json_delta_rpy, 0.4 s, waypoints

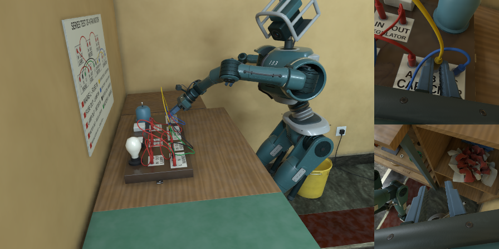R 189 -517 82, 57 41 -71, 59 -81 1, 28. L 607 -81 64, 78 0 -63, 0 -100 1, 11. Base. Camera 646 1357 595, -8 -92 -38, -99 11 -5

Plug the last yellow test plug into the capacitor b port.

{"right": {"position": {"x": 0.6, "y": 0.1, "z": -0.3}}, "left": {"position": {"x": 0.9, "y": -0.3, "z": -23.0}, "rotation": {"roll": 0.0, "pitch": 0.4, "yaw": 0.0}, "grip": 0.00}}
